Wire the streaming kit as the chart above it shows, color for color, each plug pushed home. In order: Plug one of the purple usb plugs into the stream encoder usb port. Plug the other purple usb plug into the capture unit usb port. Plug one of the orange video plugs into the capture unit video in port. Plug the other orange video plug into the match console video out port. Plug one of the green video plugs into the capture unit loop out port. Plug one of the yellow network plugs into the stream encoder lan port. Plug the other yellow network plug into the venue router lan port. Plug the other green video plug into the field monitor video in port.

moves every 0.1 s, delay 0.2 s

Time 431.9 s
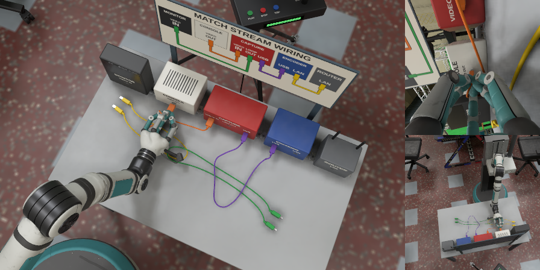C572 R468837379540513591416546530003t500489644i508496643m505507644r496509644l491496644e414738287

hold
hold
R501500502500500501500t500516490i480507485m487482484r512481484l521509484
R501500502500500503500t500517489i479508483m487481483r512480483l523509482
R501500503500500505500
R501501503500501505500i479508483r512479483
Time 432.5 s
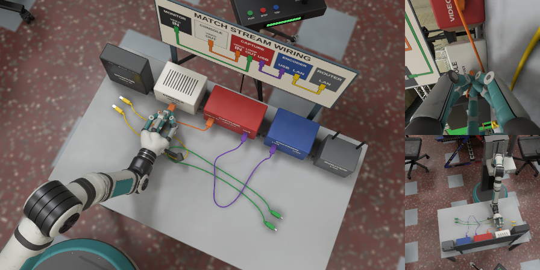C572 R468838379539513591416545530003t500489645i508496643m505507644r496509644l491496644e414739288

R501501504500501505500m486482483r512480483
R501502504500501505500
R501501504
hold
hold
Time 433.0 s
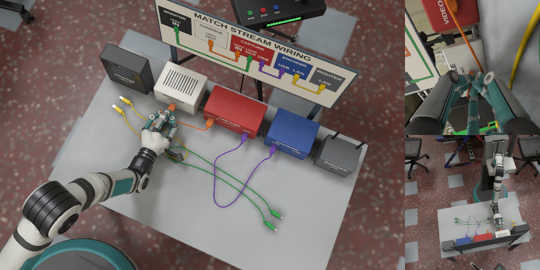C572 R468838379540515591413537532003t500489645i507497643m505506643r497508643l491495644e414738288

R501501504
hold
Rt500518487i478508482m485481481r512479482l524510480
R500501505499500502500t500519487r512478481
R500501506498500503500i477508481m484480480l525510479
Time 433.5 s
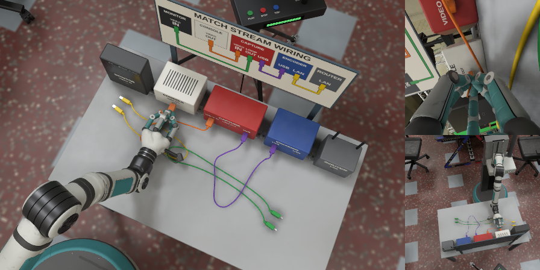C572 R469838379540515591413537532002t500489645i507497643m506506643r497508643l491495644e414738288

R501501507498500503500
R501501508499500503500
R501501509
R502502509
R502502510
